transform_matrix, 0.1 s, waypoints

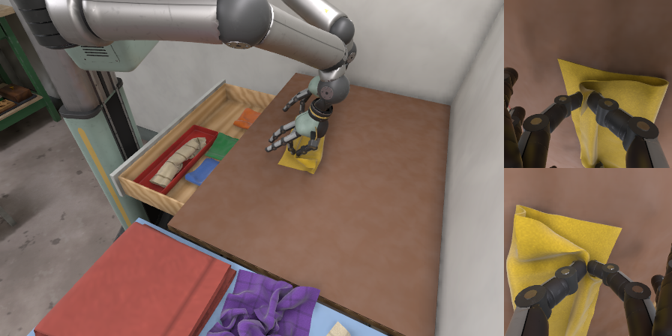R 551 -94 833, -30 7 -95, -95 -8 30, 0, tips 0 -10 146, 23 89 140, 0 6 148, -23 78 145. L 586 90 833, -35 -12 -93, 90 -32 -30, 0, tips 0 8 146, 23 -78 145, 0 -8 148, -23 -77 145. Base. Camera 509 -786 1429, -10 71 -70, 99 12 -2
right matrix: 0.058 -0.951 -0.302 0.551 -0.994 -0.083 0.068 -0.094 -0.090 0.297 -0.951 0.833; gripper: 0.000; thumb: 0.000 -0.010 0.146; index: 0.023 0.089 0.140; middle: 0.000 0.006 0.148; ring: -0.023 0.078 0.145
left matrix: 0.260 0.900 -0.349 0.586 0.940 -0.318 -0.121 0.090 -0.220 -0.297 -0.929 0.833; gripper: 0.000; thumb: 0.000 0.008 0.146; index: 0.023 -0.078 0.145; middle: 0.000 -0.008 0.148; ring: -0.023 -0.077 0.145
base: 0.000 0.000 0.000

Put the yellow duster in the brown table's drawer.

right matrix: 0.060 -0.947 -0.315 0.547 -0.993 -0.087 0.074 -0.093 -0.097 0.308 -0.946 0.830; thumb: 0.000 0.000 0.142; middle: 0.000 -0.008 0.141
left matrix: 0.262 0.903 -0.340 0.583 0.939 -0.319 -0.124 0.091 -0.221 -0.287 -0.932 0.830; thumb: 0.000 -0.010 0.137; index: 0.023 -0.077 0.145; middle: 0.000 0.019 0.133; ring: -0.023 -0.078 0.145
